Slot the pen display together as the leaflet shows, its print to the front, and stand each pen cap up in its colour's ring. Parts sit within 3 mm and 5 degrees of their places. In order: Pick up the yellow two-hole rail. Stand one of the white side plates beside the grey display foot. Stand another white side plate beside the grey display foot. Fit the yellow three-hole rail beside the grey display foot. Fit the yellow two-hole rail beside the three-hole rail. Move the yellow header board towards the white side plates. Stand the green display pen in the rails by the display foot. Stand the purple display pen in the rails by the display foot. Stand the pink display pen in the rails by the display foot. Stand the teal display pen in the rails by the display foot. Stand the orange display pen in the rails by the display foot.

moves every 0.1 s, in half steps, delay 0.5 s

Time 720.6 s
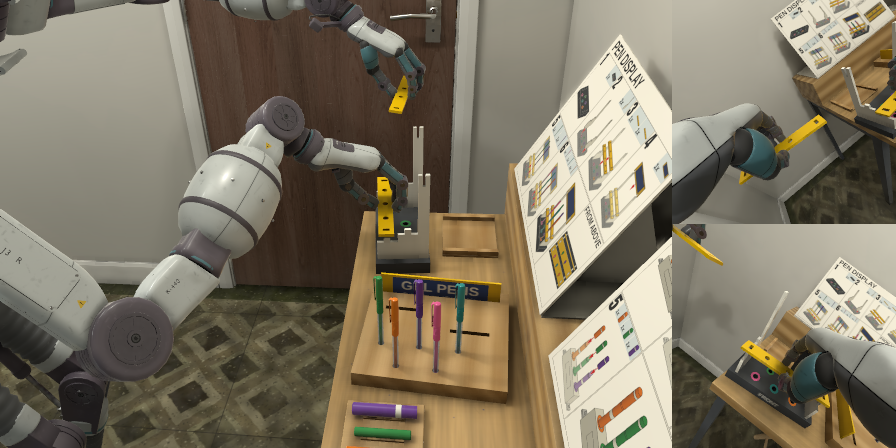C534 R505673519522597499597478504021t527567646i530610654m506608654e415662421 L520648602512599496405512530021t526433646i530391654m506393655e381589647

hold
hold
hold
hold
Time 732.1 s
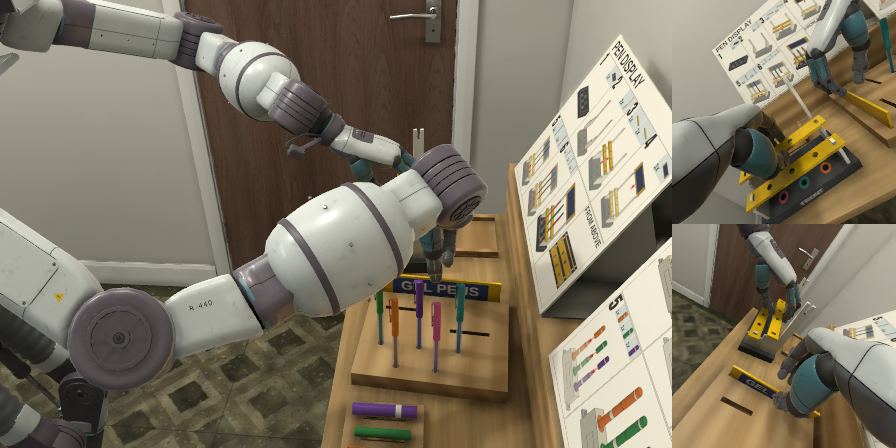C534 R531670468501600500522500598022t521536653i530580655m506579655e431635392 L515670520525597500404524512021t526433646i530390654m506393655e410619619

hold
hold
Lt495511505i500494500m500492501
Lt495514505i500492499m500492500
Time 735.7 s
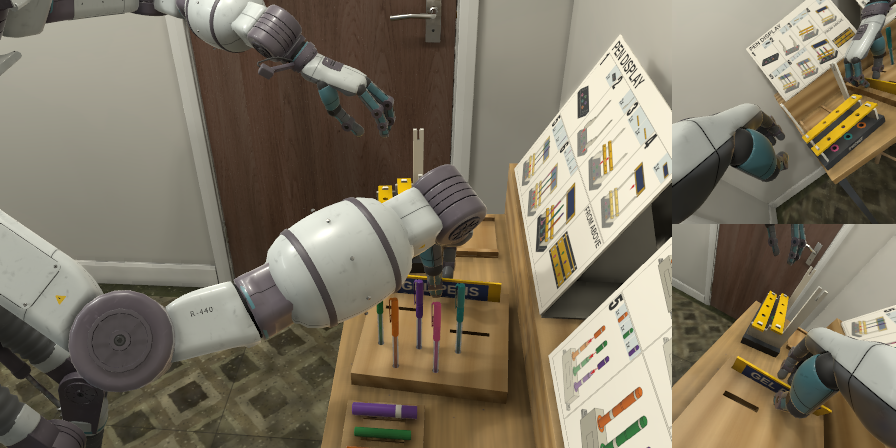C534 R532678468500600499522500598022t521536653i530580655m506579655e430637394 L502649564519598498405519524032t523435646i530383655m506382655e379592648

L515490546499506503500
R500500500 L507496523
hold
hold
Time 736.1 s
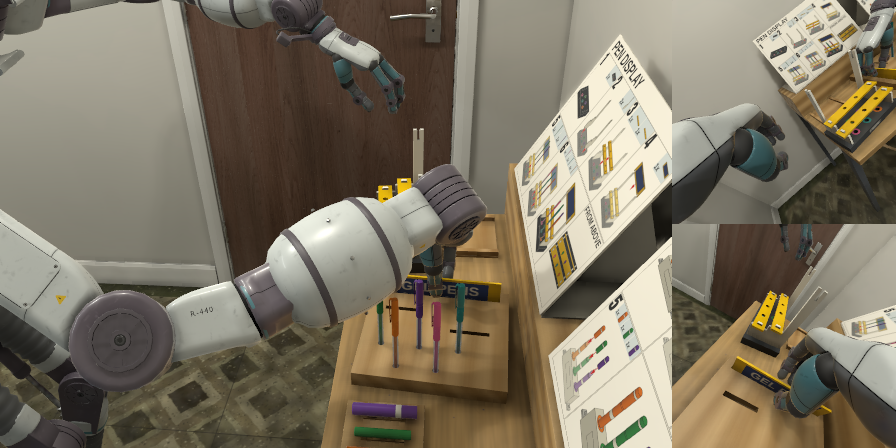C534 R532678468501600499522500598022t521536653i530580655m506579655e430637394 L508645585514599496407514533032t523435646i530383655m506382655e375587650

hold
hold
Rt500504500i500495500m500496500
Rt500505500i500494500m500494500
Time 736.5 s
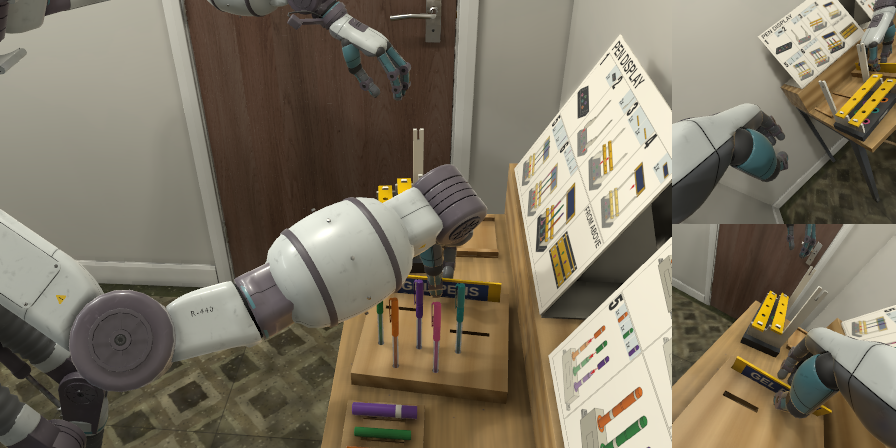C534 R532678468500600499522500598022t521536653i530580655m506579655e430637394 L510643594512599495408513537032t523435646i530383655m506382655e375586650

Rt500505500i500494500m500494500
Rt500505500i500493500m500494500
Rt500505500i500493500m500494500
Rt500505500i500493500m500494500
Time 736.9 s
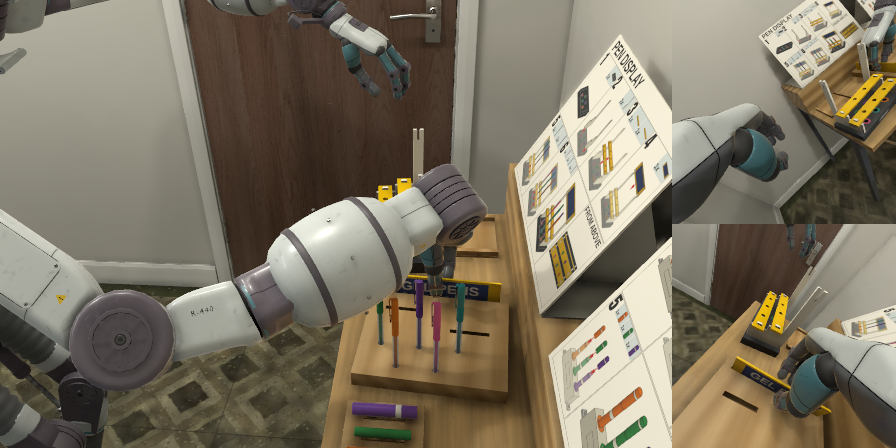C534 R532678468500600499522500598021t521537653i530578655m506578655e430637394 L510643594512599495408513536032t523435646i530383655m506382655e375586650

Rt500505500i500494499m500494499
Rt500501499i500497499m500499499
Rt500506498i499495498m500498499
Rt501512496i499493497m500497498
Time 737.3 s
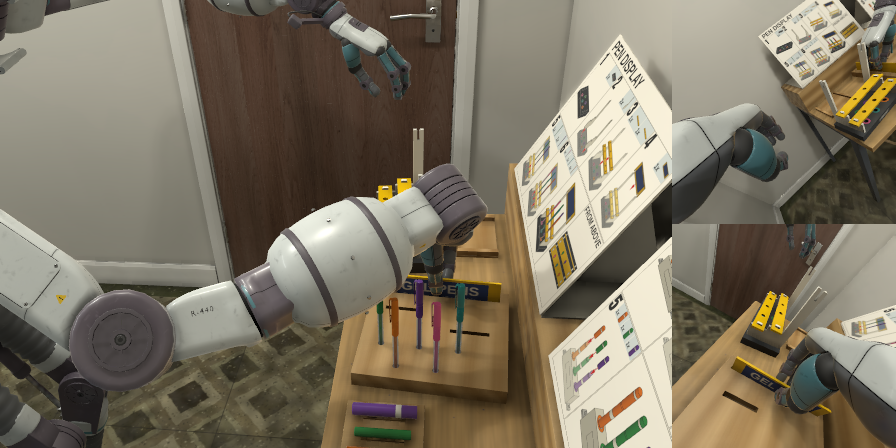C534 R532678468500600499522500598006t522544653i530570655m506570655e430637394 L510643594512599495408513536032t523435646i530383655m506382655e375586650

Rt501515495i499491496m500496498
hold
R500490500i500490497m501495498
R499472498
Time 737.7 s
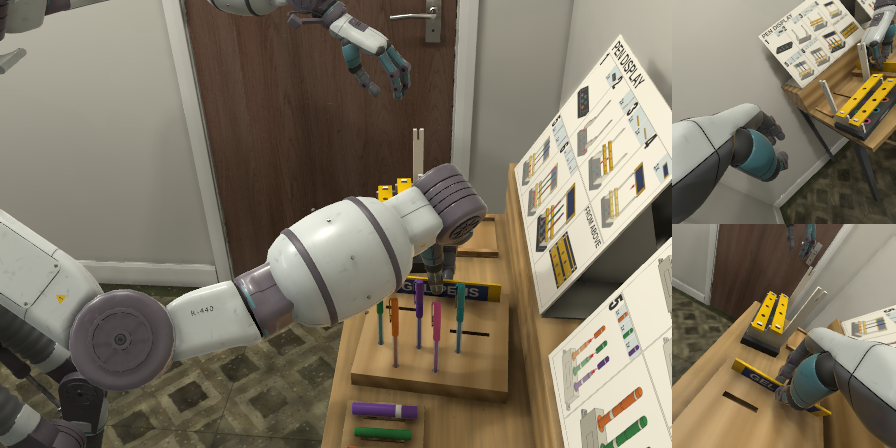C534 R532678468500600499522500598001t521545653i530566655m506567655e430637394 L510644594512599495408513536032t523435646i530383655m506382655e375586650

R499456498
R498450501
R498438501
R500418500
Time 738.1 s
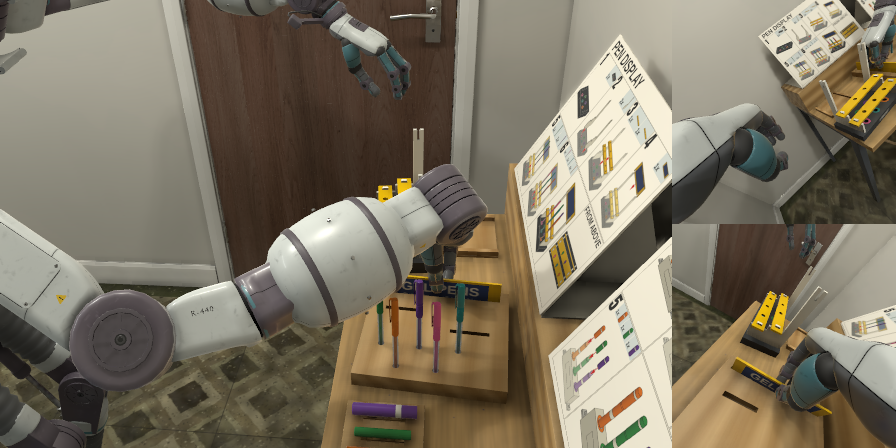C534 R532677468500600500522500598000t521547653i529566655m506567655e430636394 L510644594512599495408513536032t523435646i530383655m506382655e375586650

R500402500e521460488
R499394503e523454489
R496394511500508500500
R497396526500520500500 L500500500
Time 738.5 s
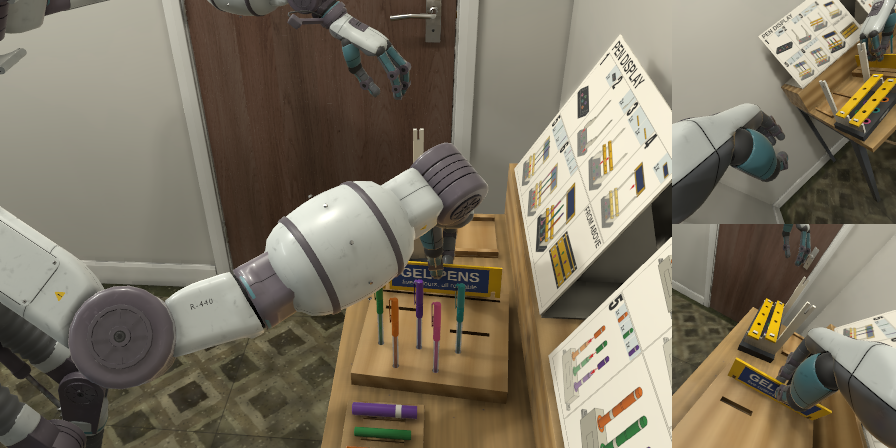C534 R531664468501600499522500598000t522547653i530565655m506567655e432633393 L510643593512599495408513536032t523435646i530383655m506382655e375586650

R498412543501532502500
R498434561501544502500
R497456568500552500500
R496472571500554500500
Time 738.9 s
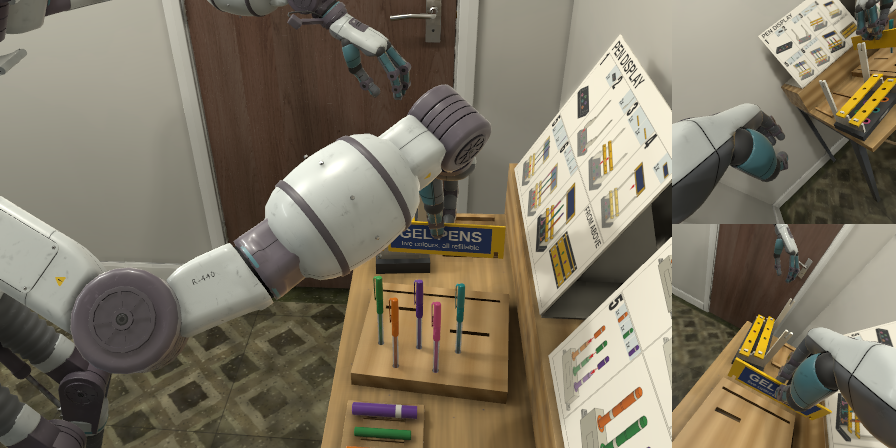C534 R531644469501600500525500597000t522547653i530565655m506567655e436624390 L510643593512599495408513536032t523435646i530383655m506382655e375586650

R496480571502554499500
R497484572501556497500
R498486570499556498500
R499486572499554498500
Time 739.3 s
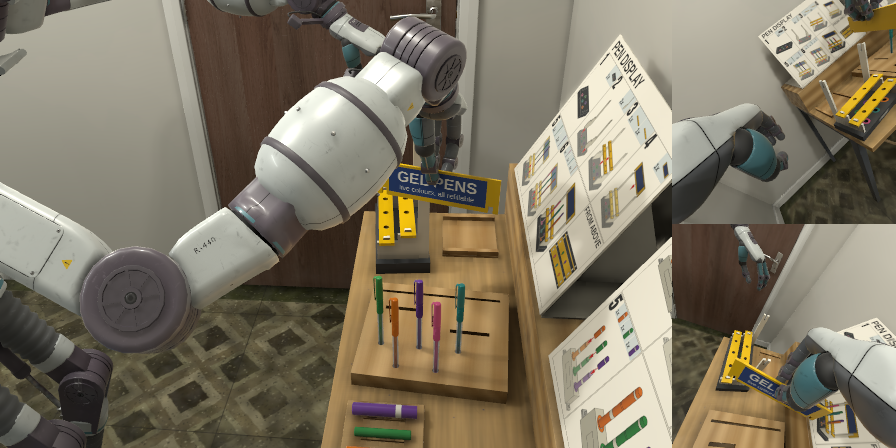C534 R531628480500600499554501584000t522547653i530565655m506567655e439621394 L510644594512599495408513536032t523435646i530383655m506382655e375586650

R499486572499554498500
R497488572499554498500
R496492571499554498500e521474572
R497496568497552499500e524458564
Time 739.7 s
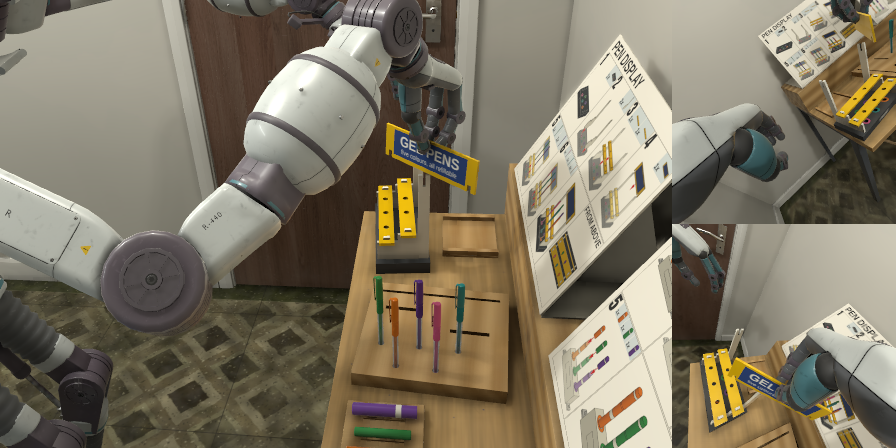C534 R530624495500600500584500555000t522547653i530565655m506567655e442621404 L510644593512599495408513536032t523435646i530383655m506382655e375586650

R499508554497542499500e518470556
R499528534500526500500e503500539
R501530515500512500500
R499514503
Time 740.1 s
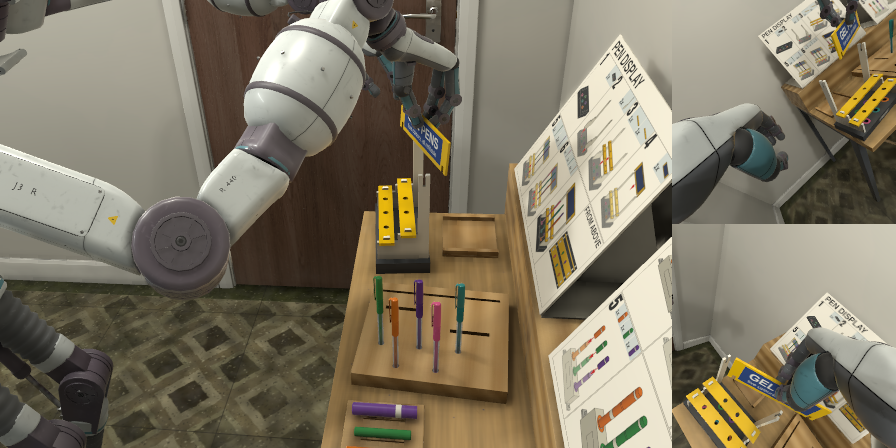C534 R529622511500600500599500517000t522547653i530565655m506567655e446618420 L510644594512599495408513536032t523435646i530383655m506382655e375586650

hold
hold
hold
hold
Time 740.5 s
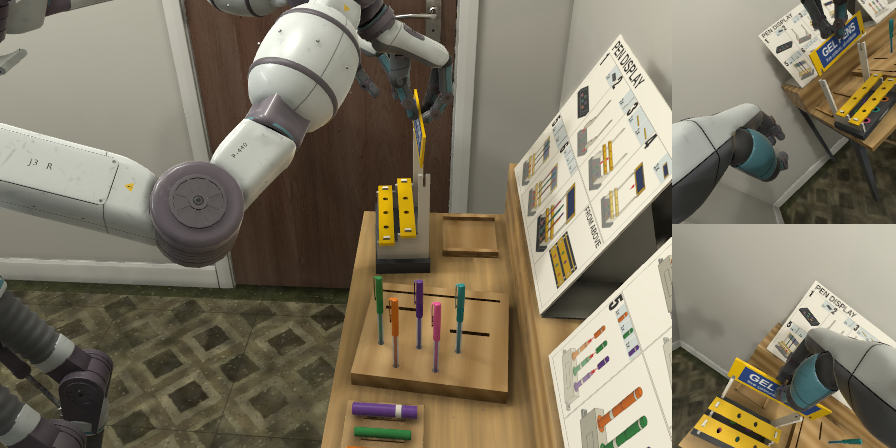C534 R529625519500600500600500494000t522547653i530565655m506567655e448616429 L510644594512599495408513536032t523435646i530383655m506382655e375586650

hold
R502500499
hold
hold
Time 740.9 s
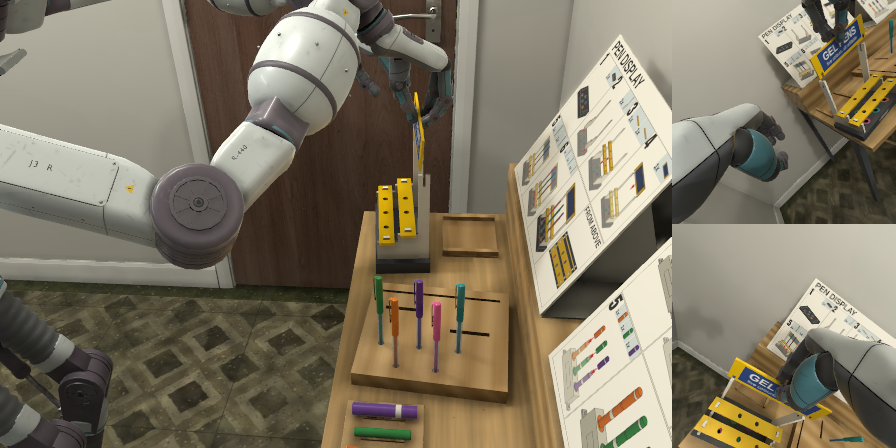C534 R529626519501600500600499495000t522547653i530565655m506567655e448616429 L510644593512599495408513536032t523435646i530383655m506382655e375586650

hold
R500504500500500496500
R502508499500502491500
R502510499499502489500t502513496i499490496
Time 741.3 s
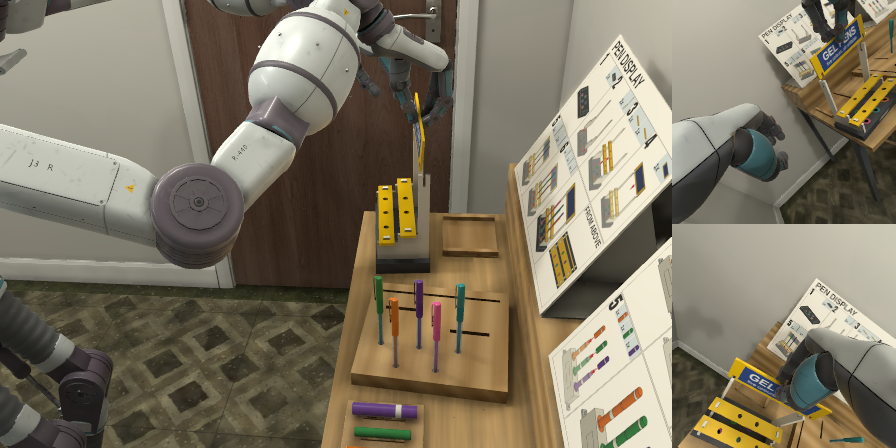C534 R529626519500600500600500495000t522547653i530565655m506567655e448616429 L510644593512599495408513536032t523435646i530383655m506382655e375586650

R503506501500500491500
R503506501500500496500
R500506500
hold
R500502500
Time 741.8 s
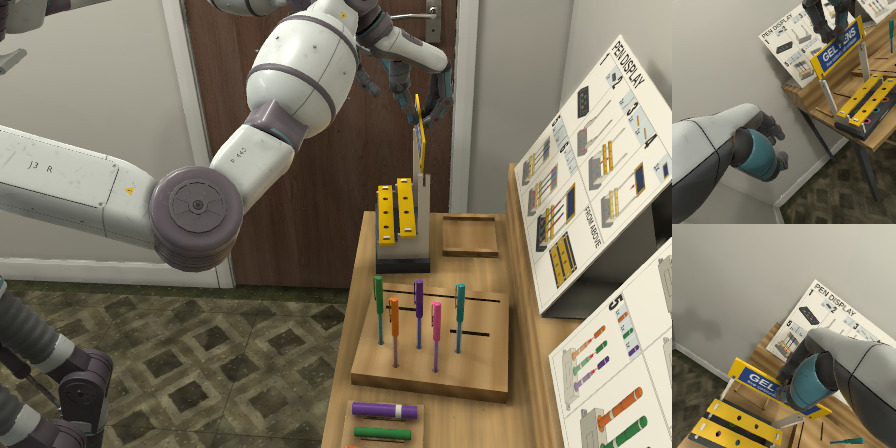C534 R530627519505600499600495494000t522547653i530565655m506567655e447618427 L510644594512599495408513536032t523435646i530383655m506382655e375586650

hold
R500500500
hold
hold
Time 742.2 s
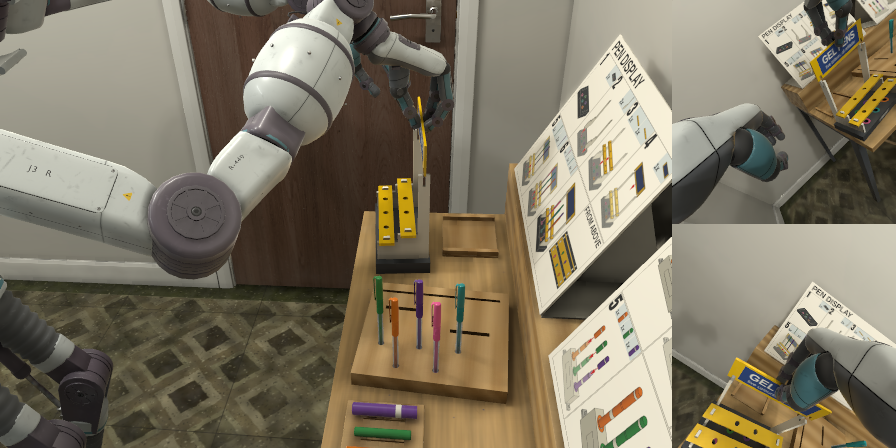C534 R530628519508600499599492494000t522546653i529565655m506567655e447619427 L510644594512599495408513536032t523435646i530383655m506382655e375586650

hold
R498504501
R496508502
R498512501
R500512500
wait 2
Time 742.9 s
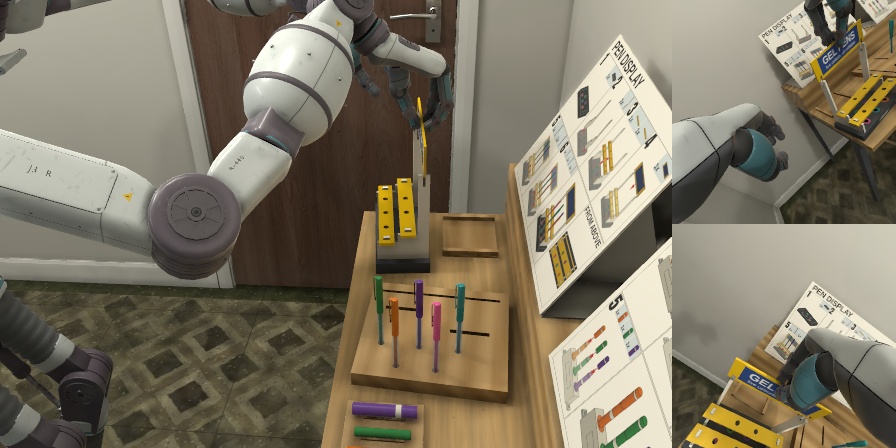C534 R530629519508600499599492494000t522546653i529565655m506567655e446619427 L510644594512599495408513536032t523435646i530383655m506382655e375586650

hold
R500500500
hold
hold
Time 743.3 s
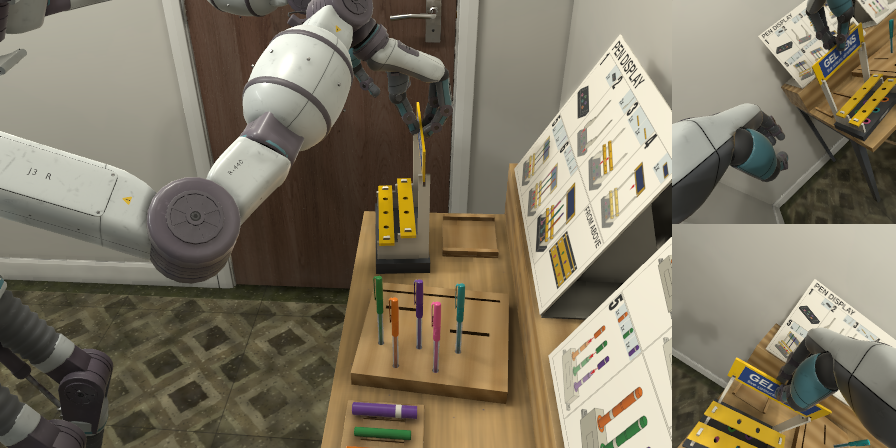C534 R530631519508600499599492494000t522546653i529565655m506567655e446620427 L510644594512599495408513536032t523435646i530383655m506382655e375586650

R500502500
R500504500
R500506500
R500508500
R500508500
R500508500
hold
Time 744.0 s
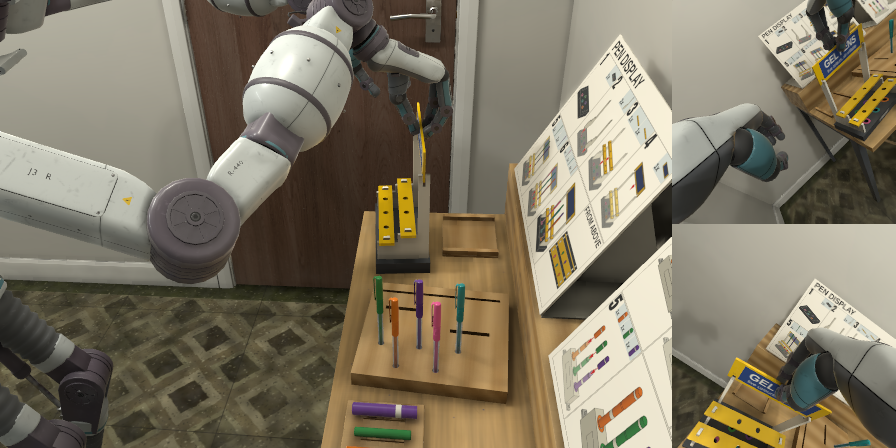C534 R530631519508600499599492494000t522546653i529565655m506567655e446621427 L510644594512599495408513536032t523435646i530383655m506382655e375586650

hold
hold
hold
hold
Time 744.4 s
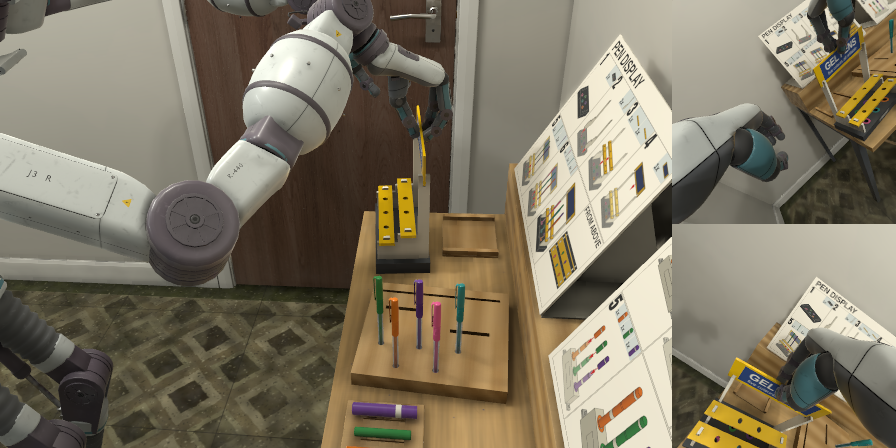C534 R530633519508600499599492494000t522546653i529565655m506567655e445621427 L510644594512599495408513536032t523435646i530383655m506382655e375586650

R500502500
R500504500
R500506500
R500508500
R500510500
R500512500
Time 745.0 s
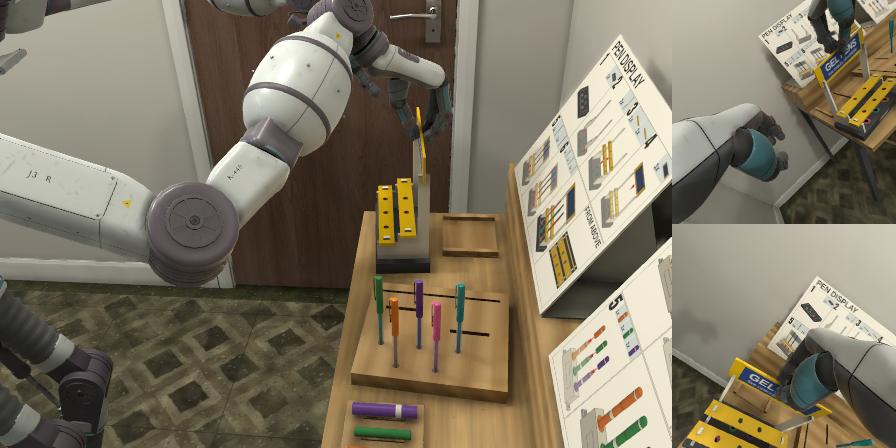C534 R530634519508600499599492494000t522546653i529565655m506567655e445622426 L510644594512599495408513536032t523435646i530383655m506382655e375586650

R500512500
R500510500
R500506500
hold
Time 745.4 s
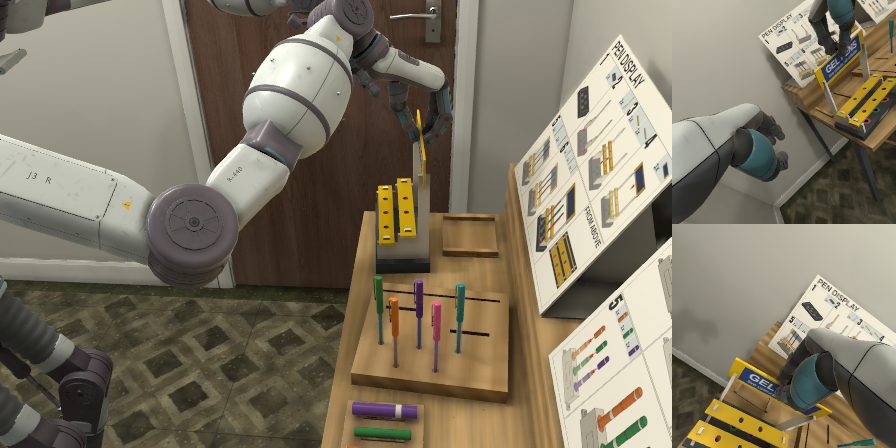C534 R530635519508600499599492494000t522546653i529565655m506567655e445623426 L510644594512599495408513536032t523435646i530383655m506382655e375586650

hold
hold
hold
Rt500495500i499504501m500504500
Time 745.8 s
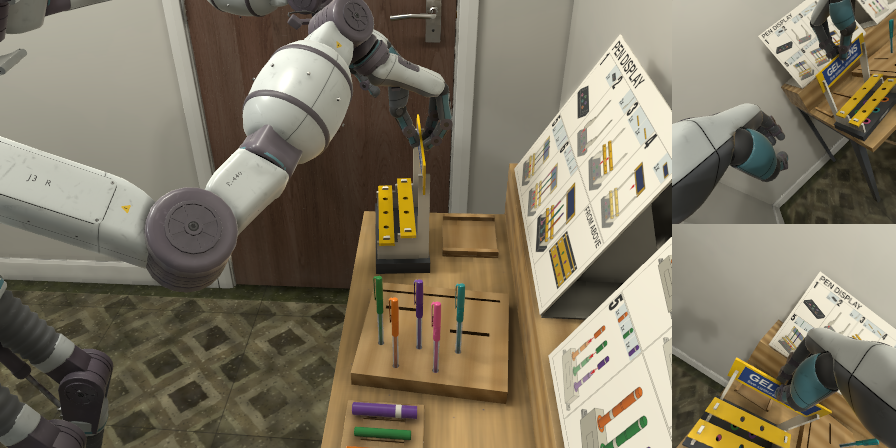C534 R530637519508600499599492494000t522546653i529565655m506567655e444624426 L510644594512599495408513536032t523435646i530383655m506382655e375586650

Rt500497499m501504500
Rt501498499m501504500
Rt500496500i500504501m501504500
Rt499497501m500504500
Rt499498501i501504501m499504500
Ri501504501m499504500
Rt500501500m499504499
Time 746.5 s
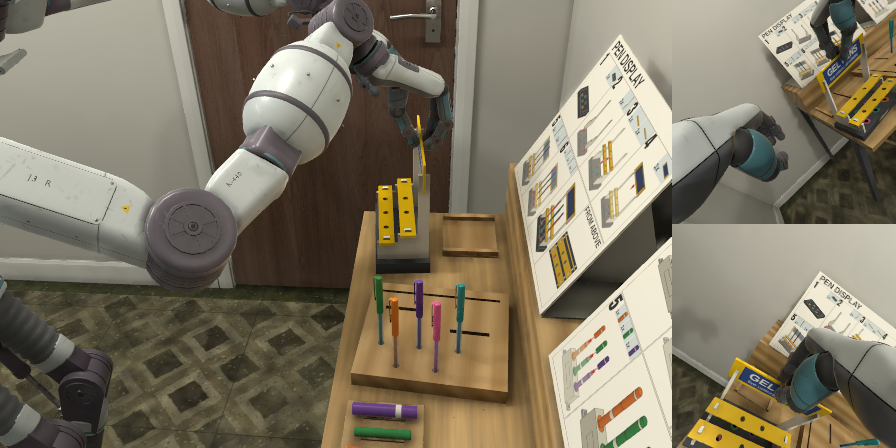C534 R530638519508600499599492494005t521544652i529568656m507570655e444624426 L510644594512599495408513536032t523435646i530383655m506382655e375586650

Ri500504500m500504499
Ri500504500m500505500
Rm500504501
Ri500504500
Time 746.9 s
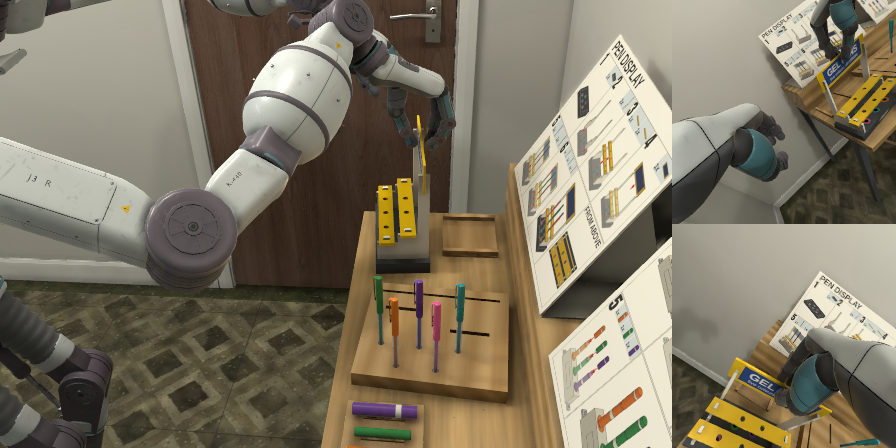C534 R530638519508600499599492494013t521541653i529573657m506575654e444624426 L510644594512599495408513536032t523435646i530383655m506382655e375586650

R500496500i500504500
R500478500e509482500
R498458496i500504500
R491450477499490498500i500504500
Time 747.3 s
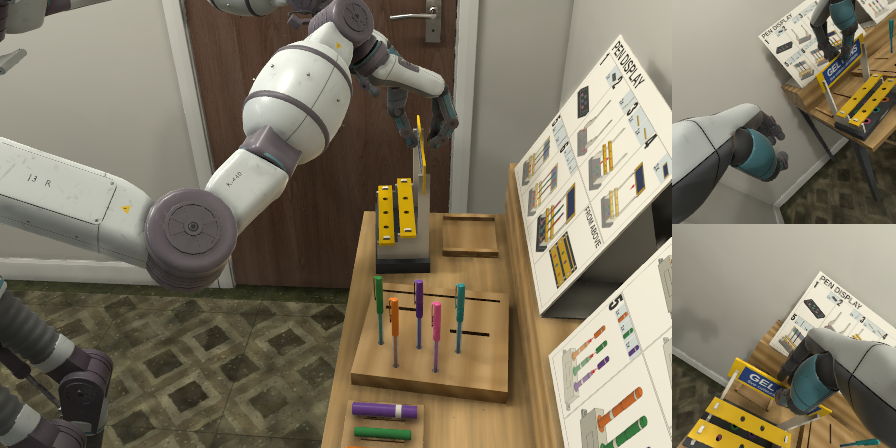C534 R530638519508600499599492494017t521542653i529577657m506580654e444624426 L510644594512599495408513536032t523435646i530383655m506382655e375586650

R482456453501476497500
R475480425504464494500i500504500
R470506406505454491500e458530362
R466520397505450491500e444530351
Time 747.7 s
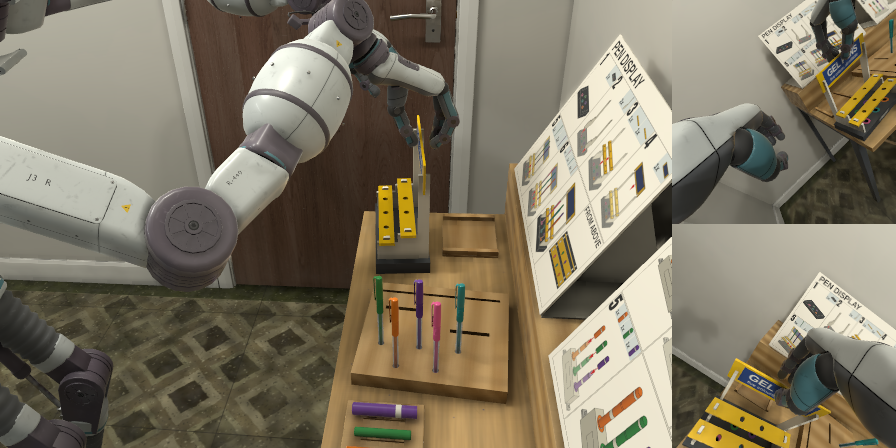C534 R530634519508600499599492494019t521542653i530582657m506582655e446621426 L510644594512599495408513536032t523435646i530383655m506382655e375586650

R466520397505450491500i500500499e435524356
R465522399505450491500
R465522399503450492500i500498499
R467520398505450493500i500497499
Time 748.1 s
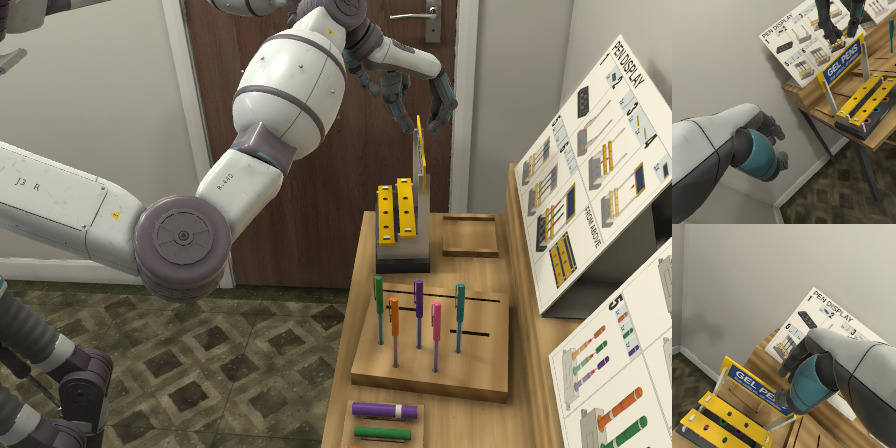C534 R526628508512599502598488514022t521542653i530586657m506582655e441624405 L510644594512599495408513536032t523435646i530383655m506382655e375586650

R467522398505450493500i500497499
R466524397505450493500i500497499
R469522398505450493500
R470522397505450493500
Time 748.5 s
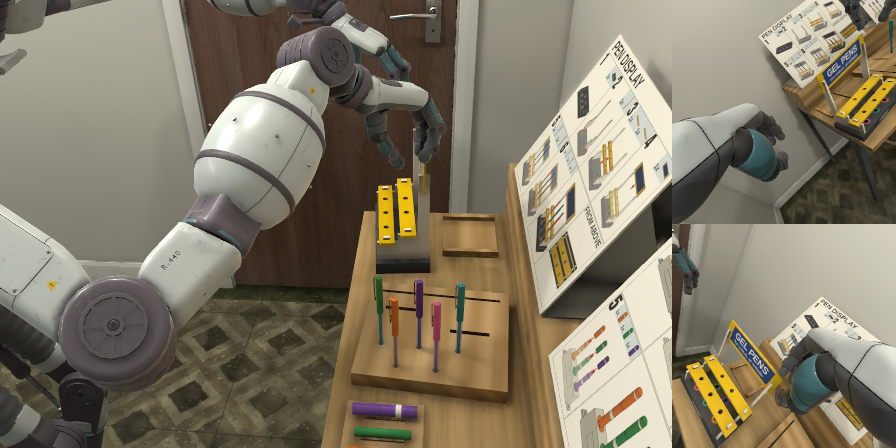C534 R519632486518598509585480549022t521542653i530587656m506582655e427627376 L510644593512599495408513536032t523435646i530383655m506382655e375586650

R471522398505450491500
R473528407503454492500
R476534418504460494500
R486538447504472498500
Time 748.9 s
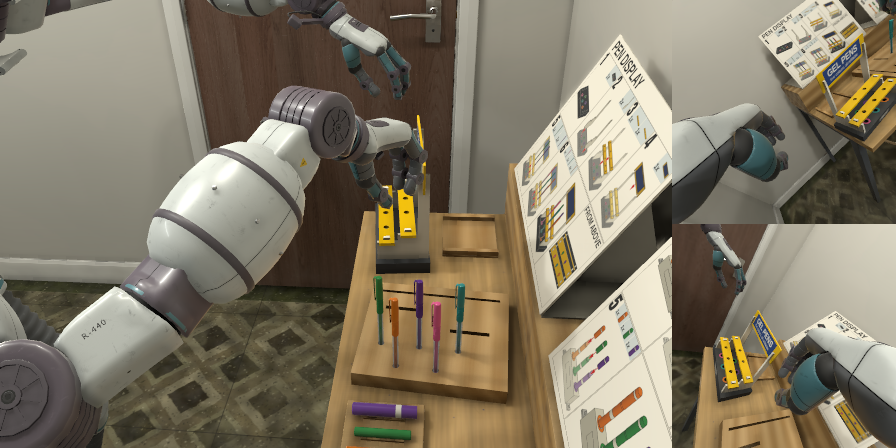C534 R512636464519596518560474576020t521542653i530583655m506582655e411625354 L510644593512599495408513536032t523435646i530383655m506382655e375586650

R493540477500486500500
R499526494
hold
hold
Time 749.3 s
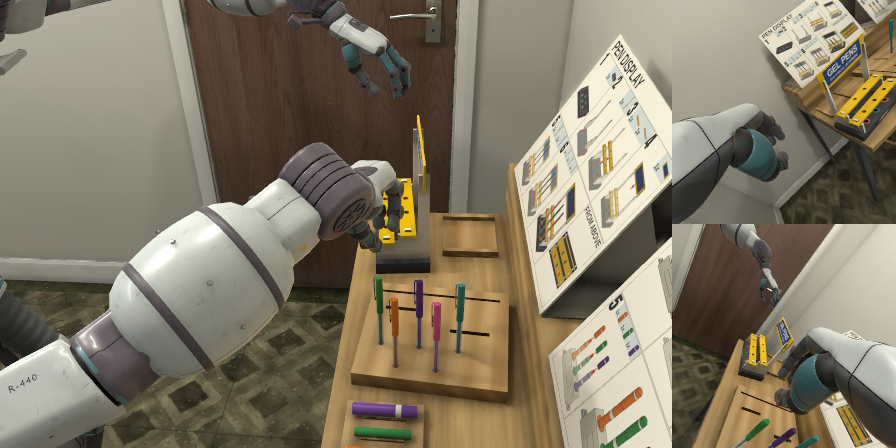C534 R505642442518594529524468592020t521542653i530583655m506582655e400625345 L510644593512599495408513536032t523435646i530383655m506382655e375586650

hold
hold
hold
hold
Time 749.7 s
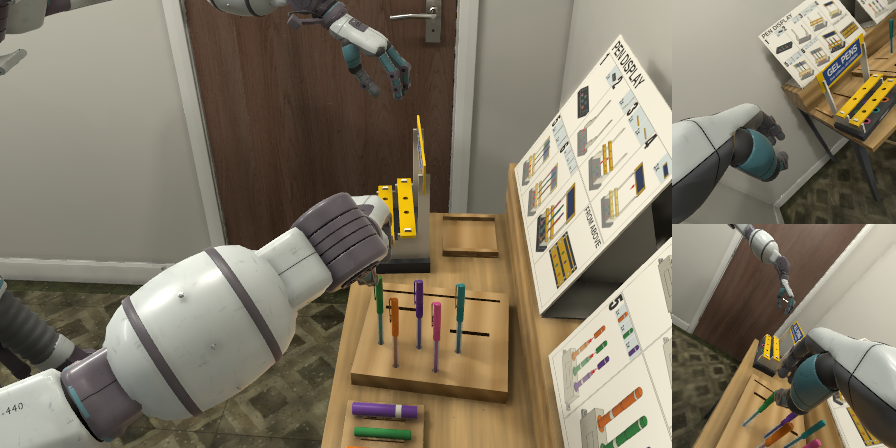C534 R505648439516594530518467593020t521542653i530583655m506582655e399627345 L510644594512599495408513536032t523435646i530383655m506382655e375586650

R503522496501494502500
R505542491501490502500e507508510
R505550493500492500500
R505540496
R500526500
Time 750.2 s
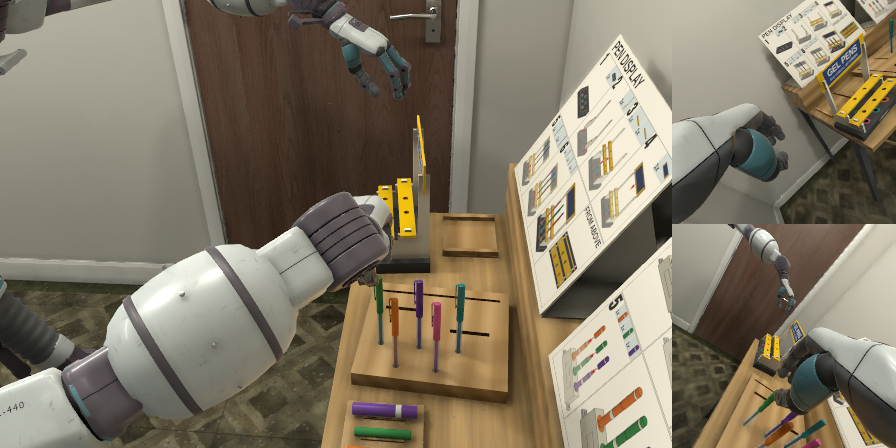C534 R504648438516594530519468593020t521542653i530583655m506582655e399627345 L510644593512599495408513536032t523435646i530383655m506382655e375586650

hold
hold
hold
hold
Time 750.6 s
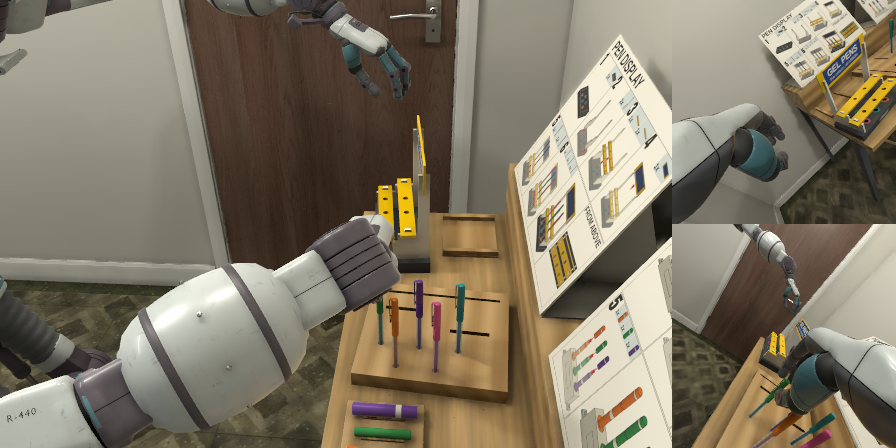C534 R505657437514594531513467594020t521542653i530583655m506582655e399630347 L510644593512599495408513536032t523435646i530383655m506382655e375586650

Rt501510497i501497500m499497500
hold
Rt501509497
Rt501507498i500497500m500497500
Rt501506499
Rt501505499i499497500m501497500
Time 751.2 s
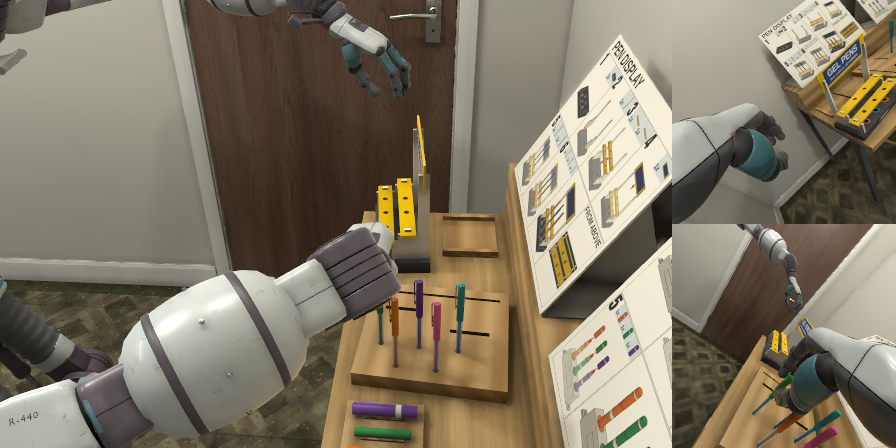C534 R505658437514594531514468594020t521542653i530582655m506582655e399630347 L510644594512599495408513536032t523435646i530383655m506382655e375586650

Rt501505499i499497500m501497500
Rt501506498m501496499
Rt500506498i500497500
Rt500506498i500496499m500496499
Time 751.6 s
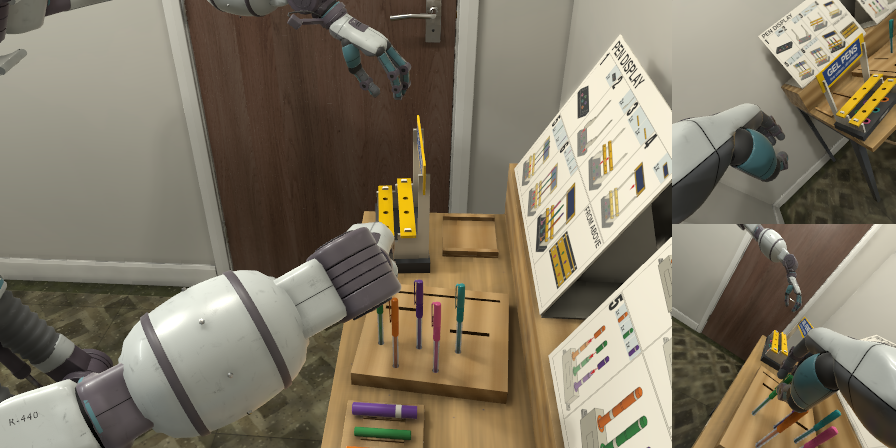C534 R505658437514594531514468594004t523554649i530579655m505578655e399630347 L510644594512599495408513536032t523435646i530383655m506382655e375586650

Rt500506498i500494499m499495499
Rm499495498
R500498500
R500484500
R500466500
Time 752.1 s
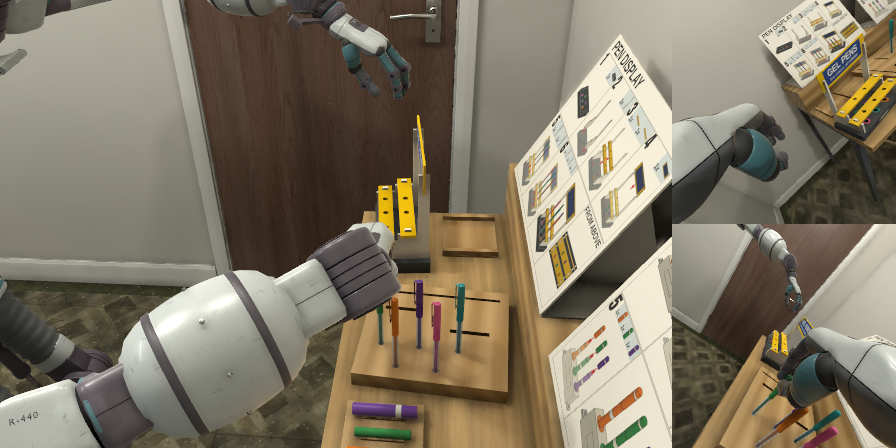C534 R505658437514594531514468594000t523557649i530577655m506576655e399630347 L510644594512599495408513536032t523435646i530383655m506382655e375586650

R499454503
R501448506
R506440526501498502500
R511436550501496502500
R517452576500494500500e556486538
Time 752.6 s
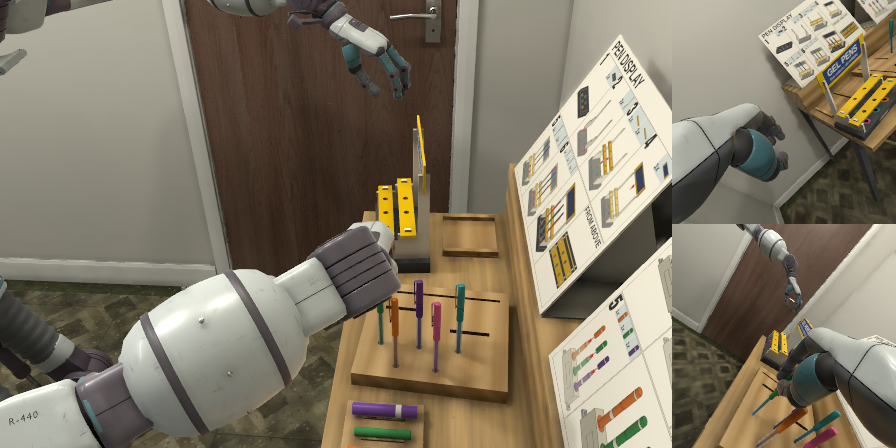C534 R505655437514594531514468594000t523557649i530575656m505574655e399629347 L510644593512599495408513536032t523435646i530383655m506382655e375586650

R521474594500492500500e562494550
R522484601500492500500
R522486601500492500500
R521486599500492500500
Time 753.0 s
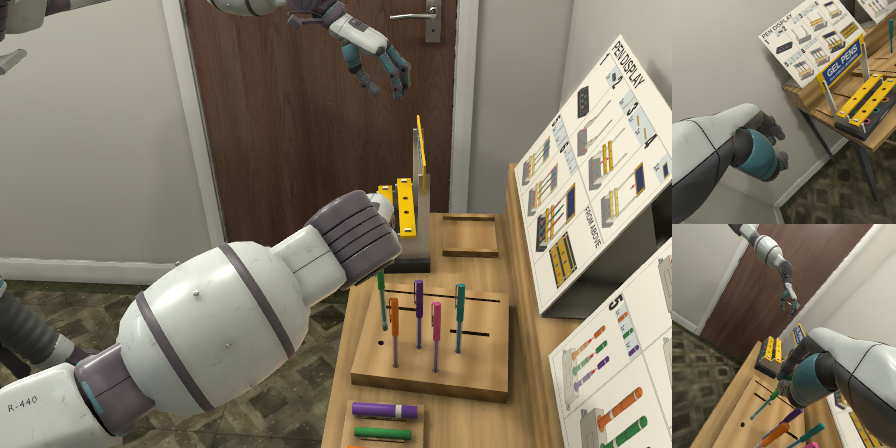C534 R506643441513594531513467594000t523557650i530575656m505574654e405625349 L510643593512599495408513536032t523435646i530383655m506382655e375586650

R519488600500492500500
R522488601501492497500e553492570
R522486601501492497500
R521486599501492497500
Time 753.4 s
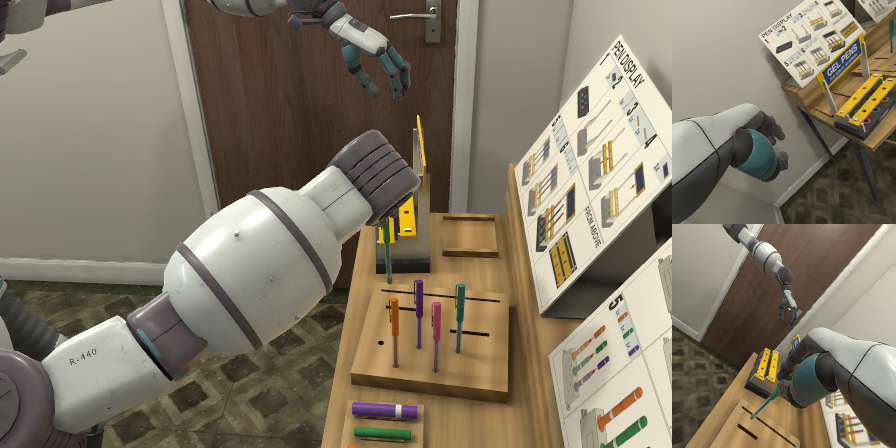C534 R510637462511594531508468594000t523557650i530575656m505574654e419625362 L510644594512599495408513536032t523435646i530383655m506382655e375586650

R522488601500492500500
R522486601500492500500
R521488599501492497500e541480580
R519496595501494497500e535482577
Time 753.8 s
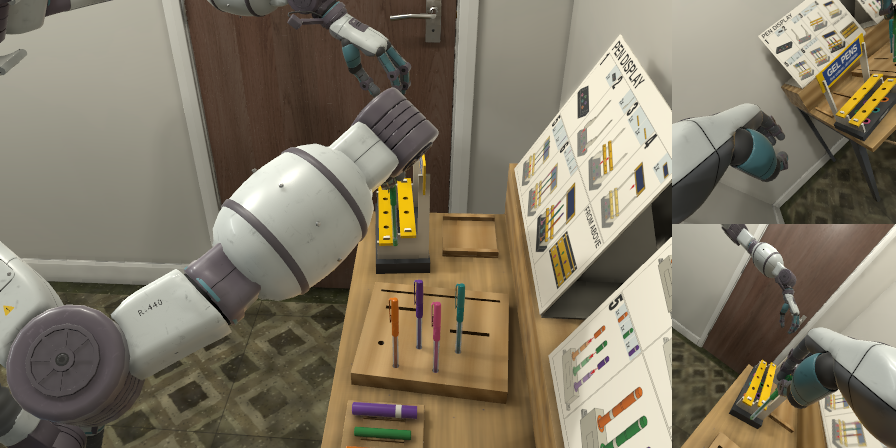C534 R515634487509594532501468595000t523557650i530575656m505574654e430624378 L510643593512599495408513536032t523435646i530383655m506382655e375586650

R518502584501494497500e528486573
R513520554
R507528523
R502522504
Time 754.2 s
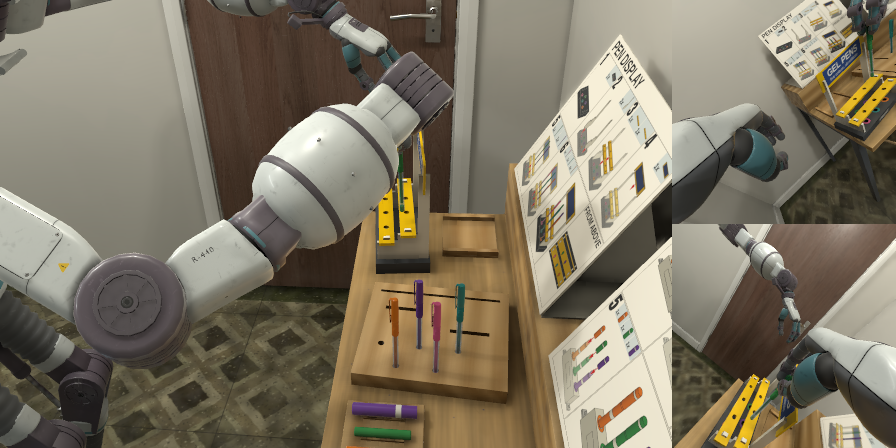C534 R519632506506594533495468594000t523557650i530575656m505574654e440621397 L510644594512599495408513536032t523435646i530383655m506382655e375586650

R499508498
R499500498500500500500
hold
hold
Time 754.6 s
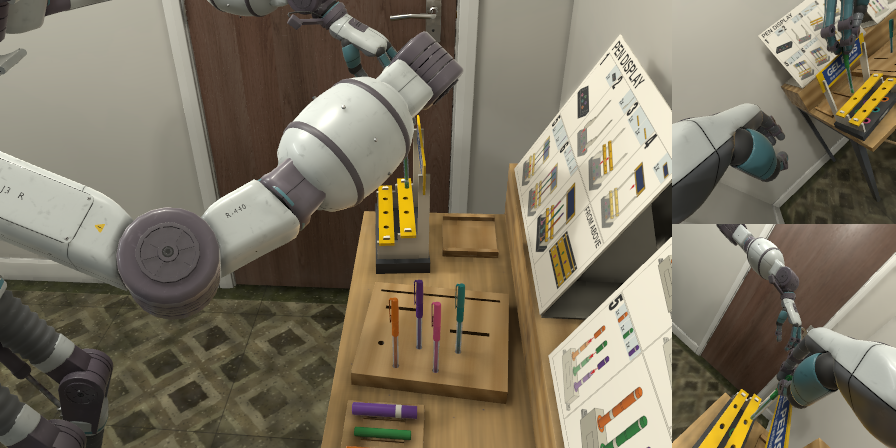C534 R522634522506594533491468594000t523557650i530575656m505574654e444620408 L510644594512599495408513536032t523435646i530383655m506382655e375586650

hold
hold
hold
hold
